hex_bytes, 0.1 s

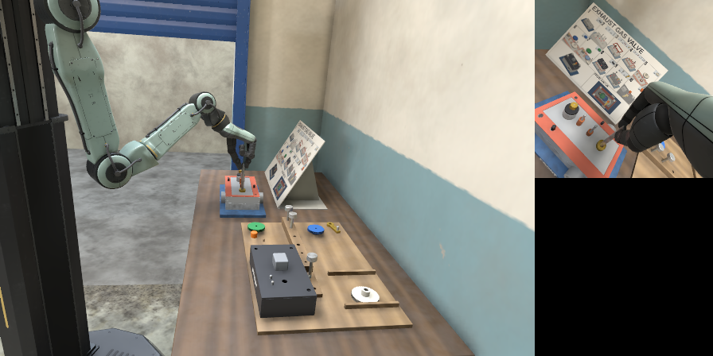R -63 375 1231, 11 99 4, 93 -12 34, 0, tips 19 45 149, 22 69 150, 8 54 76, -13 51 68. Base. Camera 1343, 2 32 95, 100 -7 0

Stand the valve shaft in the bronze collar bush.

8017FE80F800800800FFF800800800800800800800800800800800800800800800
